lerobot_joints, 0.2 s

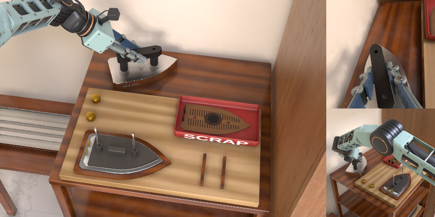R joints -21 66 -15 56 -38 46 -89, 792 11 844, 44 -53 -72, -77 -64 0, 27. Torso joints 309. Base. Camera -1 -439 1751, 56 26 -79, 43 -90 1
{"j1.pos": -21.0, "j2.pos": 66.3, "j3.pos": -15.0, "j4.pos": 56.4, "j5.pos": -37.6, "j6.pos": 45.8, "j7.pos": -89.1, "grip.pos": 20, "t1.pos": 308.6, "forward.pos": 0.0, "left.pos": 0.0, "turn_left.pos": 0.0}

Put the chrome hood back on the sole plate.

{"j1.pos": -21.0, "j2.pos": 64.1, "j3.pos": -14.8, "j4.pos": 57.3, "j5.pos": -37.3, "j6.pos": 47.0, "j7.pos": -89.7, "grip.pos": 10, "t1.pos": 308.7, "forward.pos": 0.0, "left.pos": 0.0, "turn_left.pos": 0.0}
